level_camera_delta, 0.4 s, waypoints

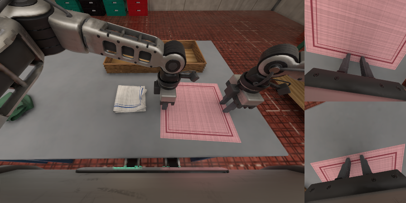R 300 357 219, 0 100 0, -5 0 -100, 29. L 51 357 233, 0 100 0, -5 0 -100, 30. Base. Head 0 56. Camera 1170, 0 83 56, 100 0 0

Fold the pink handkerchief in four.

R500502500500501500492 L501503500499500500492 B500500500 E500499
